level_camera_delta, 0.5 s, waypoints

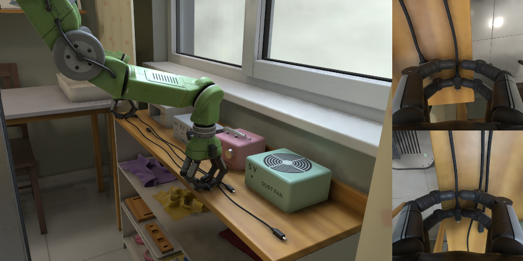R 24 438 800, 0 100 0, 88 0 48, 4, tips 18 -11 131, 18 9 131, -18 12 131, -18 -13 131. L -320 438 1422, 0 100 0, -94 0 -33, 6, tips 18 11 131, 18 -11 131, -18 -12 131, -18 13 131. Base. Camera 436, 0 33 94, 100 -1 0

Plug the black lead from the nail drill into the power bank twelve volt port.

R499503500500500500496t500505500i500493500m500502500r500498500 L500503498499500500494t500494500i500507500m500499500r500501500 B500500500
